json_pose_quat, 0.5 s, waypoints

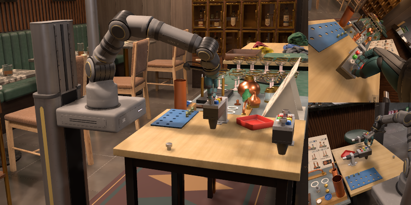R 517 17 146, 1 1 -100, 0 100 1, 18, tips 13 24 105, 20 56 105, 6 54 105. Base. Camera 857 -1341 488, -38 89 -25, 92 38 -3
{"arm": {"position": [0.517, 0.017, 0.146], "rotation": [0.003, 0.001, 1.000, 0.003], "gripper": 0.018, "thumb": [0.013, 0.024, 0.105], "index": [0.020, 0.056, 0.105], "middle": [0.006, 0.054, 0.105]}, "base": [0.000, 0.000, 0.000]}

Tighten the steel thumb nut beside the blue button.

{"arm": {"position": [0.517, 0.017, 0.140], "rotation": [0.000, 0.118, 0.993, 0.000], "gripper": 0.002, "thumb": [0.013, 0.030, 0.103], "index": [0.020, 0.053, 0.105], "middle": [0.006, 0.050, 0.105]}}
